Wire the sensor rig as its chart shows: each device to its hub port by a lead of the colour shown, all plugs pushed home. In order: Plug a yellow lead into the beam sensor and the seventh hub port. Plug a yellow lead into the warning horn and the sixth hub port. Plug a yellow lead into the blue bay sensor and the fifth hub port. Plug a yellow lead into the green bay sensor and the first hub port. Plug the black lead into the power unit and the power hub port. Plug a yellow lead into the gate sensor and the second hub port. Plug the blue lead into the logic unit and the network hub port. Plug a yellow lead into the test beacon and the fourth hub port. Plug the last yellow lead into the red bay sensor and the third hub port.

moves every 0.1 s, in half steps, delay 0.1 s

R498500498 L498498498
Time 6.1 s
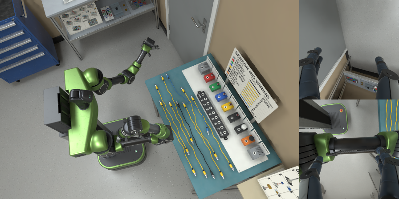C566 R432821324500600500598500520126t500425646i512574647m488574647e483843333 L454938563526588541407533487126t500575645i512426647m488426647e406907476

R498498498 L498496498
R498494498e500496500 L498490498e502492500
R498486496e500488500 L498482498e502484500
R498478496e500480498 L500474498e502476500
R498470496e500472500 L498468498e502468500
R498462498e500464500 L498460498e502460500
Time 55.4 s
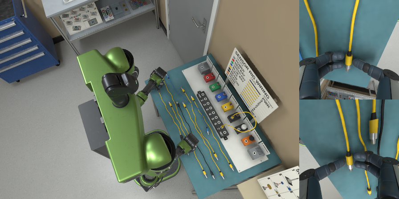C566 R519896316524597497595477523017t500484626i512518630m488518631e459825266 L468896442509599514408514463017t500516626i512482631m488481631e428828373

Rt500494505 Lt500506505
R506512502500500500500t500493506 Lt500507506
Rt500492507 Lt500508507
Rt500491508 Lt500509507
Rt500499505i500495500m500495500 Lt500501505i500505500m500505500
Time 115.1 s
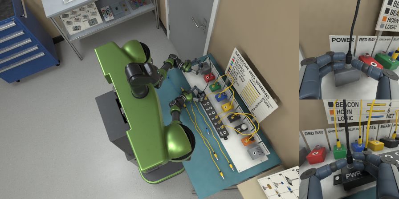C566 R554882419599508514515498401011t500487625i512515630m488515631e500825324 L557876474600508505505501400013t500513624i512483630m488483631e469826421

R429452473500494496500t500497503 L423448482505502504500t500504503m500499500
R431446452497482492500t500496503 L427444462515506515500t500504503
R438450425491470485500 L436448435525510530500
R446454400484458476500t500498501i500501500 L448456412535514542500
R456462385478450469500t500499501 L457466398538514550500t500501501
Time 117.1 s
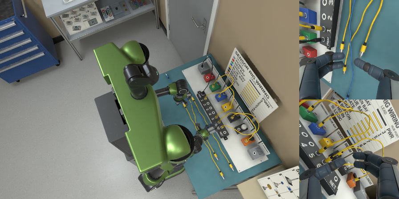C566 R571861351582504557527410467017t500483629i512517630m488517631e461819268 L523879404538590519421543456020t500519630i512482631m488481631e430826392

R636502437446504500500 L497552486506508517500
R634504436446502504500 L500530494
R602508419443500511500
R554508395442500520500
R504512374441502528500
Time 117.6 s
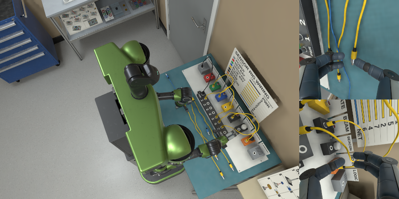C566 R597862335582526550527404505017t500483629i512517630m488517631e472826286 L522889401529593522413535465020t500519630i512482631m488481631e435828395

R466514365445506534500
R446518363450510538500
R436522366455514542500
R430528370460516546500
R425534377465520548500
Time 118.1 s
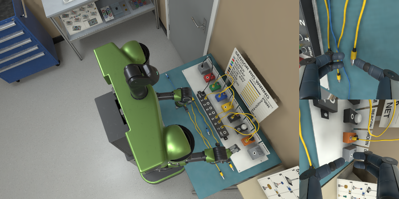C566 R592867307573561531549422538017t500483629i512517630m488517631e474827291 L522889401529593521413535465020t500519630i512482631m488481631e435828395

R418540382473522550500
R414546387479526552500
R431556405484524550500
R464568429488518549500
R492572456493510543500
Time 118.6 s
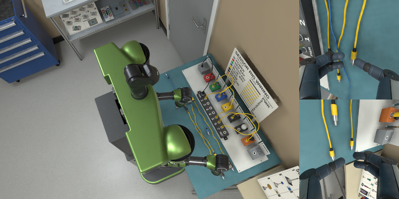C566 R575876281549587507578453541017t500483629i512517630m488517631e476827296 L522889401529593521413535465020t500519630i512482631m488481631e435828395

R507566477497506533500
R508550490498502521500
hold
R500510500498500504500
hold
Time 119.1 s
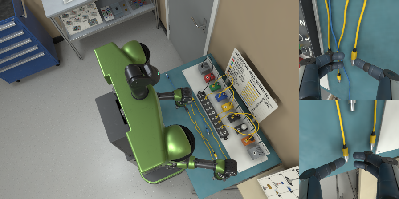C566 R574889275528596502588473538017t500483629i512517630m488517631e488830295 L522889401529593521413535465020t500519630i512482631m488481631e435828395

hold
hold
hold
hold
R499500502 L499500502
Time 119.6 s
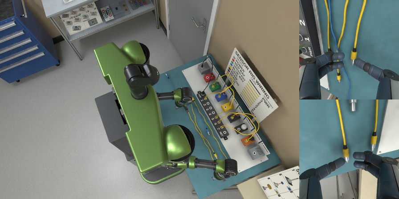C566 R574889275528596502589473538017t500483629i512517630m488517631e489830295 L522889401529593521413535465020t500519630i512482631m488481631e435828395

hold
R499500502
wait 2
R497512503500500504500t500498500i500502500m500502499 L495512502498500504500
R496524505499500508500 L492524503497500507500
R496532505495500511500m500501500 L492532503496500509500
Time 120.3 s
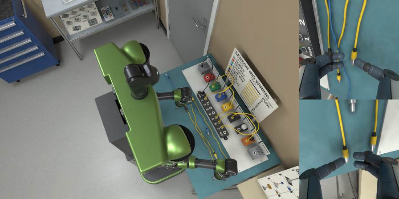C566 R574890275528596502589474538018t500482629i512517630m488517631e489830294 L522889401529593521413535465020t500519630i512482631m488481631e435828395

R498532504495500511500 L497532503496500509500
R497534501496500509500 L497534501497500507500
R498532499 L497534501498500506500
R498524499498500504500 L498526499
Rt500497503 Lt500504503
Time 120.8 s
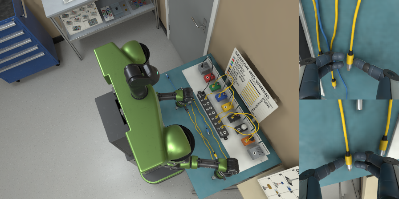C566 R573896276520598499590481538019t500483627i512518630m488518631e493830294 L521896402523596519411528464017t500516627i512482631m488481631e438828394

Lt500507505
Rt500493506 Lt500509507
Rt500492507 L506512502t500511508
Rt500491507 Lt500512509
R503514503t500490508 Lt500514510
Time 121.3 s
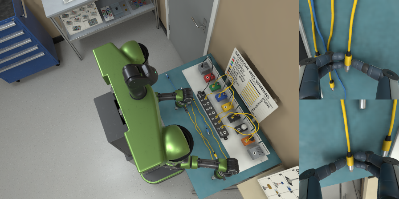C566 R573897276519598499591483538016t500485625i512518630m488518631e494830293 L520897401522596518411528464014t500513624i512482631m488481631e439828394

Rt500489508 Lt500515510
Rt500488509 Lt500516511
Rt500488509 Lt500517511
Rt500499505i500495500m500495500 Lt500503506i500505500m500505500
Rt500501503 Lt500500504
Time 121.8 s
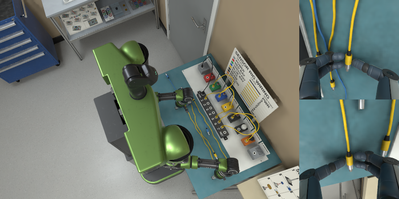C566 R573896276519598499591483538017t500484627i512518630m488518631e494830293 L521896402522596518411528464016t500515626i512482631m488481631e439828394

Rt500502503i500495500m500495500 Lt500499503i500505500m500505500
Rt500497503i500500501m500499500 Lt500504504i500501500m500501500
Rt500502500i500495498m500495497 Lt500499501i500506497m500506497
Rt500508495i500490494m500489494 Lt500493496i500512493m500511493
Rt500513492i500486492m500485492 Lt500488493i500515491m500515491
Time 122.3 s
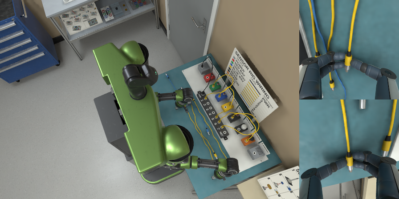C566 R573897276519598499591482538010t500488626i512515631m488515631e493830293 L520897401522596518411528464009t500511625i512485631m488484631e439829394

Lt500489494m500514492
Rt500511495m500487493 Li500514493m500514493
Ri500487495 Lt500490496
hold
hold
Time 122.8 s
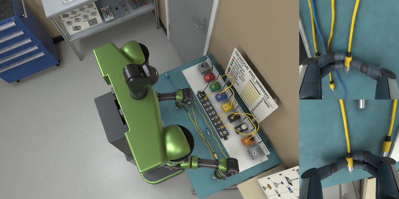C566 R573897276520598499591482538007t500489624i512514629m488513630e493830294 L521897402523596518411528464007t500509623i512485629m488485630e439828394

R499502502499500497500 L502498501498494499500
R498494504500500496500 L503486499496488494500
R497480507499502491500 L504468495491480490500
R496464509499502487500 L503450493487474484500
R494444510499502480500 L502430490484466481500t500488493
R488432513499502476500 L503416486480460479500
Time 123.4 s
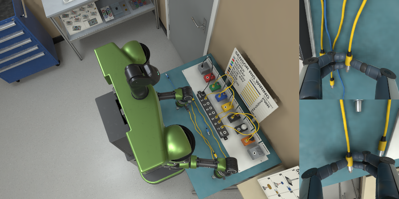C566 R573895277524597499590478538007t500489625i512513630m488513630e490830294 L522893401526595517417530454007t500510625i512486630m488486630e436828393

R489424517502504473500 L505404483477456478500
R492422520504506474500 L508402481475454477500
R504420528507508473500 L510402480472456478500
R518418535509508471500 L514402477472456480500
R536416549513508469500 L517402474469458481500
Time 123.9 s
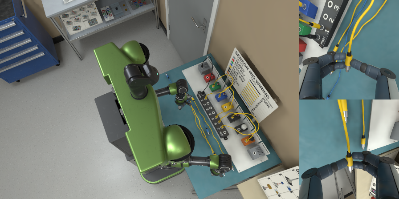C566 R572879280541591499586461534007t500489625i512513630m488513630e479828295 L523874397536593511441532426007t500510625i512486630m488486630e429826391

R546412562520508467500 L519404469469460481500
R545412570528514468500 L523412464469464481500
R534414575535520471500 L529422460468468483500
R524424574543526479500 L532440459472474484500
R515436573547528485500t500512493i500487492 L534458460477480486500
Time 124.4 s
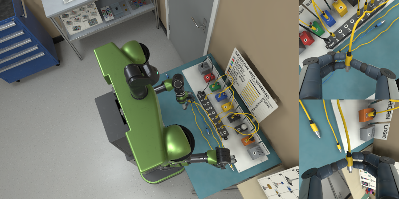C566 R581860293561579507577439519007t500489625i512513630m488513630e478828293 L528854391546589503469520407007t500510625i512486630m488486630e427825389

R511452569550530494500 L533474466481484488500
R503464566549530501500 L533484472482488486500
R497474561548528509500 L534492479483492484500
R491482559549528513500 L535498484483494482500t500488491i500513493m500513493
R489486558548526520500 L538504492482496480500
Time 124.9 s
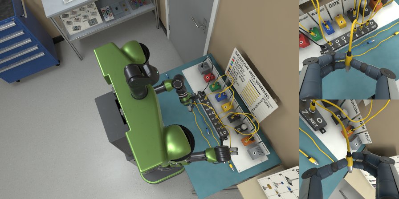C566 R583850308567572518574436480007t500489625i512513630m488513630e478828292 L536848384555584496481508402007t500510625i512486630m488486630e427825390

R487488557549526522500 L541508495482496475500
R485490559548522526500 L549514503481496468500
R482490560548520526500 L553520509481496462500
R485492559545518527500 L560528518484496455500
R487494559541516526500 L564536524487494447500
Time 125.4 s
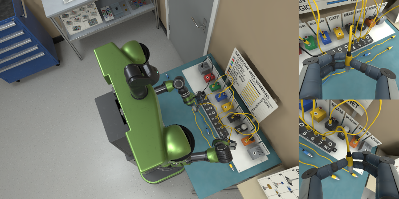C566 R581847321560574531576461448007t500489625i512513630m488513630e480828292 L546850383569571487485498401007t500510624i512486630m488486630e427825388

R491496559540512523500 L570542531493492443500
R495500560537508520500 L575546533497490443500
R501504565536506513500 L584550532502490442500
R507510572535504504500 L595554528503488445500
R512518576531504493500 L604556521504490452500
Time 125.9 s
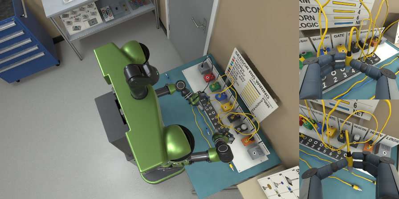C566 R579847335551572547574491434007t500489625i512513630m488513630e481828292 L562857388592538488488497401006t500510624i512486630m488486630e431826387

R513522579528502483500 L612558511505492461500
R506524576524502479500 L607554503503494471500
R494524567522502479500 L597550496501496481500t500489494i500515492m500514492
R473522551516502481500 L578544495500498489500
R455518536513502484500 L562538495
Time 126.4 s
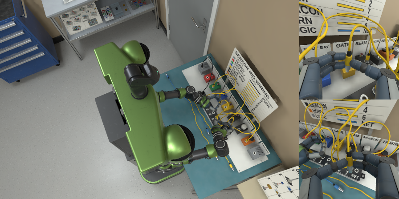C566 R581851351558557559573498431007t500489625i512513630m488513630e478828288 L585869391599511494494502400006t500509624i512486631m488486630e452830394

R452514523509502489500 L545530497501500498500
R457508515506502491500 L529522497
R475504507 L516514498
R488502504 L507506499
hold
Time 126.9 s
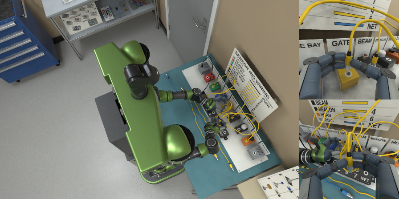C566 R574854357563548561571496430007t500489625i512513630m488513630e469825283 L594875391599509495494502400006t500510624i512486631m488486630e465830397

hold
hold
hold
R496498498
hold
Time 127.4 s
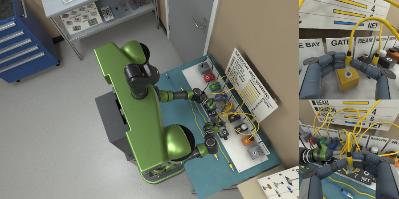C566 R573854357563548561571496430007t500489625i512513630m488513630e469825283 L595875391599509495494502400006t500510624i512486631m488486630e465830397

Rt500511494i500486491
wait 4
R496498498
hold
hold
hold
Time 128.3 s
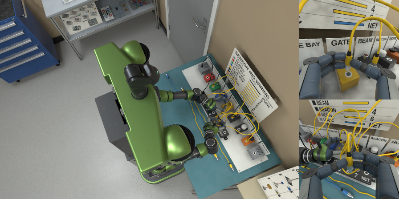C566 R573854357563548561571496430007t500489625i512513630m488513630e469825283 L595875391599509495494502400006t500510624i512486631m488486630e465830397

L497504497497500497500
L498510495496498494500
L498512495496498494500
L499512497
L499512497
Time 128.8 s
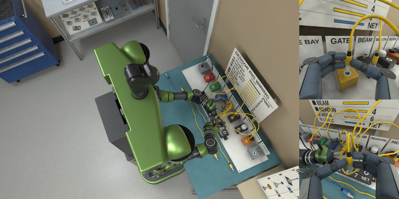C566 R573854357563548561571496430007t500489625i512513630m488513630e469825283 L595877390600506495495500400006t500510624i512486631m488486630e467830397

L498512499
hold
hold
L498502499
hold
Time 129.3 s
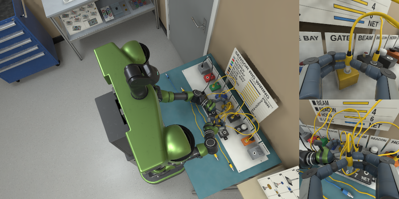C566 R573854357563548561571496430007t500489625i512513630m488513630e469825283 L595879390600506495495500400006t500510624i512486631m488486630e468829397

hold
L498500499
L498502499
L498508499
L498512499
L498516499
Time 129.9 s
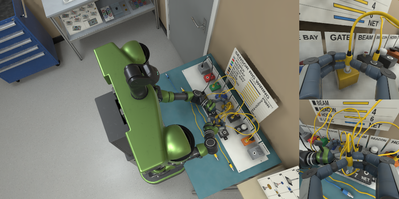C566 R573854357563548561571496430007t500489625i512513630m488513630e469825283 L595879390600506495495500400006t500510624i512486631m488486630e469829397

L498516499
L498518499
L498518499
hold
hold
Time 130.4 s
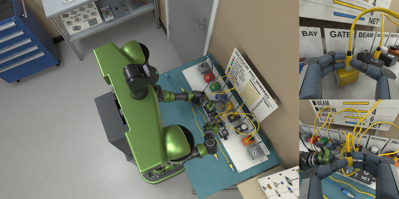C566 R573854357563548561571496430007t500489625i512513630m488513630e469825283 L595881390600506495495500400006t500510624i512486631m488486630e471829397

hold
L498504499t500491495i500512493m500511494
L496496500t500497498i500504498m500504498
L491488501t500501500i500499500m500499500
L487478501t500502500i500498500m500498500
L474464500t500503500i500497500m500497500
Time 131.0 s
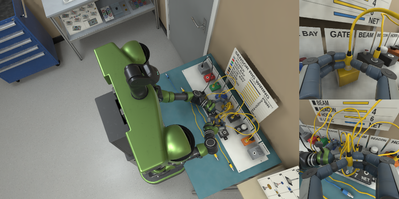C566 R573854357563548561571496430007t500489625i512513630m488513630e469825283 L595881390600506495495500400009t500511625i512485631m488485631e469829397

L463454500499502497500
L445450501t500503502i500497500m500498500
L431446504t500504503
L412444505t500504503i500499499
L394444504503500499500t500504503
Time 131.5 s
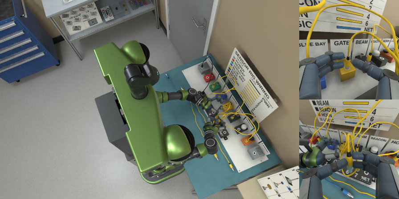C566 R573854357563548561571496430007t500489625i512513630m488513630e468825283 L585871391600506494494500400017t500516627i512481631m488482631e457830395

L375448509509500499500
L364454516517500500500
L381466533528498501500
L416476552537496500500
L480486580546498499500t500501500
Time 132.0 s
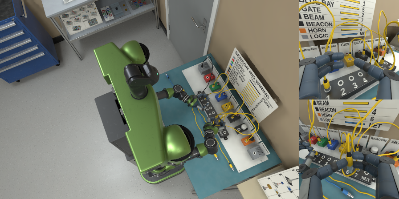C566 R573854357563548561571496430007t500489625i512513630m488513630e469825283 L560862395600507495495511401020t500519629i512481630m488482631e432826385

L536496603552500500500
L557500620558504502500
L547504623562506506500
L521502619566508512500
R495500502 L498500610566508518500
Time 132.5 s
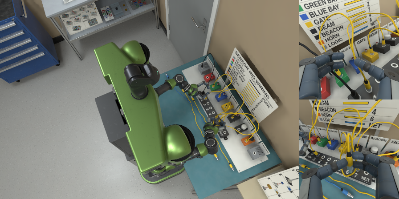C566 R573854357563548561571496430007t500489625i512513630m488513630e469825283 L565861416599510496492549413021t500520629i512481630m488482631e441828384

R487500510505500498500 L474496602566508525500
R478502521509500495500 L451496592564508528500
R469506539512500492500 L425496582562506534500
R458508556515498489500 L404496571558502539500
R446514575518498488500 L382498562554498543500
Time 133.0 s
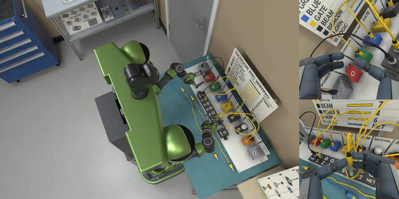C566 R570854361564543563571497430007t500489625i512513630m488513630e468824280 L556861437596530499475580445021t500520629i512481630m488482631e448829386

R438518589521498485500 L367500556549496548500
R438526598519498484500 L360504553545496553500
R445534603517500485500 L358510552539494557500
R464548604515500485500 L358518550531492560500
R484562602513500484500 L360524551524488562500
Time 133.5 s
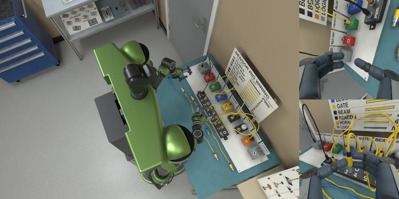C566 R558859381568527568571499430007t500489625i512513630m488513630e475824269 L528863450579560516446579472021t500520629i512481630m488482631e444828377

R509570590513500484500 L358532546517486563500
R524568574512500486500 L360540542508484564500
R529560555510500487500 L375554542500486563500
R528550542509502489500 L398568543494488562500
R522540531506502491500 L435582543486494555500
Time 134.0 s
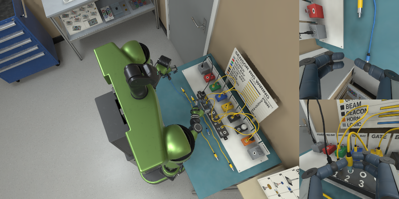C566 R561872398570513570571498429007t500489625i512513630m488513630e490829279 L499872460544586527419551471021t500520629i512481630m488482631e445827375

R519530523504502495500 L467588538483498547500
L489580526482502534500
L497564514485502522500
L498540504489500511500
R499498497
